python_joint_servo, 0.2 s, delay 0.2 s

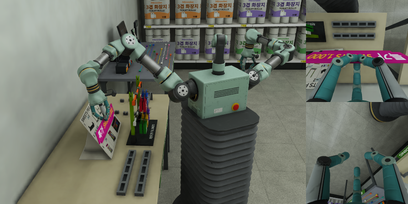R joints 136 72 -122 96 146 -120 -3, 422 -478 315, 4 5 -100, 43 90 6, 44, tips 0 -30 147, 26 15 147, -26 15 146. L joints -32 146 -105 93 -122 -92 -89, 28 621 351, -11 -22 -97, -99 -6 12, 0, tips 0 7 146, 4 -1 144, -9 -5 143. Torso joints 344. Base. Camera -1264 816 1052, 85 -29 -44, -34 -94 -3
right.servo_j([2.371, 1.265, -2.135, 1.669, 2.554, -2.096, -0.047])
right.gripper.move(0.044)
right.move_thumb(0.000, -0.030, 0.147)
right.move_index(0.026, 0.015, 0.147)
right.move_middle(-0.026, 0.015, 0.146)
left.servo_j([-0.560, 2.556, -1.839, 1.629, -2.137, -1.608, -1.559])
left.gripper.move(0.000)
left.move_thumb(0.000, 0.007, 0.146)
left.move_index(0.004, -0.001, 0.144)
left.move_middle(-0.009, -0.005, 0.143)
torso.move(0.344)
base.move(0.000, 0.000, 0.000)

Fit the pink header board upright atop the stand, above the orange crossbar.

right.servo_j([2.377, 1.267, -2.135, 1.672, 2.558, -2.101, -0.043])
right.move_index(0.026, 0.015, 0.146)
right.move_middle(-0.026, 0.016, 0.147)
left.servo_j([-0.821, 2.578, -2.157, 1.570, -1.571, -2.125, -1.572])
left.gripper.move(0.030)
left.move_thumb(0.000, -0.020, 0.127)
left.move_index(-0.026, 0.015, 0.117)
left.move_middle(0.018, 0.011, 0.121)
